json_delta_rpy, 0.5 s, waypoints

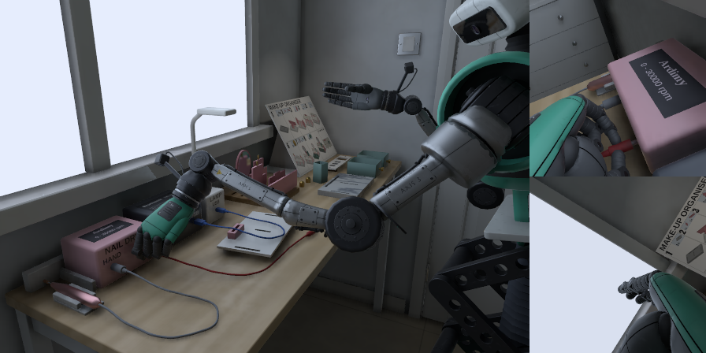R 534 -78 345, 48 86 17, 87 -48 1, 96, tips 15 -12 123, 21 106 124, 4 106 125, -13 107 122, -28 104 102. L 609 547 29, 32 8 -94, 22 -98 -1, 1, tips 16 -35 106, 19 -55 109, 7 -46 62, -10 -44 56, -22 -42 51. Base. Camera -33 933 417, 62 -73 -29, -77 -64 -1

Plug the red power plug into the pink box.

{"right": {"position": {"x": 0.2, "y": -0.1, "z": -0.1}}, "left": {"position": {"x": 10.6, "y": 0.2, "z": -0.5}, "rotation": {"roll": 0.0, "pitch": 0.2, "yaw": 6.6}, "thumb": {"thumb_x": 4.0, "thumb_y": -25.0, "thumb_z": -16.0}, "index": {"index_x": 6.0, "index_y": 24.0, "index_z": -21.0}, "middle": {"middle_x": 0.0, "middle_y": 0.0, "middle_z": 0.1}, "ring": {"ring_x": -0.1, "ring_y": -0.1, "ring_z": -0.1}, "little": {"little_x": 0.4, "little_y": 0.1, "little_z": 0.1}}, "base": {"forward": 0.1, "left": 0.1, "turn_left": 0.0}}
